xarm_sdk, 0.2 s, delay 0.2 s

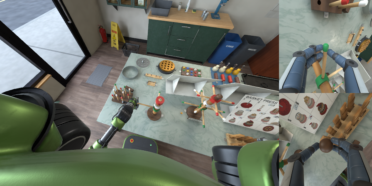R 268 -757 214, 51 -19 -84, -75 -57 -33, 28, tips 0 -23 145, 12 22 146, -12 22 146. L 414 97 161, 48 -18 -86, 86 -8 50, 8, tips 0 12 145, 12 -14 147, -12 -12 146. Base. Camera 96 11 898, 49 10 -86, 20 -98 0
right.set_servo_cartesian([268.4, -756.7, 213.8, -158.4, -25.5, -62.8])
right.set_gripper_position(190)
right.move_thumb(0.0, -23.1, 144.8)
right.move_index(11.5, 21.8, 146.1)
right.move_middle(-11.5, 22.5, 146.4)
left.set_servo_cartesian([413.8, 96.5, 161.5, 150.0, 6.7, 80.9])
left.set_gripper_position(51)
left.move_thumb(0.0, 11.9, 144.9)
left.move_index(11.5, -13.5, 146.6)
left.move_middle(-11.5, -12.0, 146.2)
base.move(0.0, 0.0, 0.0)

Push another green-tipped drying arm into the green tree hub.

right.set_servo_cartesian([268.3, -756.7, 213.9, -158.4, -25.6, -62.8])
right.set_gripper_position(85)
right.move_thumb(0.0, -2.6, 137.1)
right.move_index(11.5, 7.6, 141.9)
right.move_middle(-11.5, 5.7, 140.7)
left.set_servo_cartesian([413.0, 94.6, 161.1, 150.0, 6.7, 80.9])
left.set_gripper_position(0)
left.move_thumb(0.0, 3.7, 141.4)
left.move_index(11.5, -6.0, 144.1)
left.move_middle(-11.5, -5.2, 143.5)
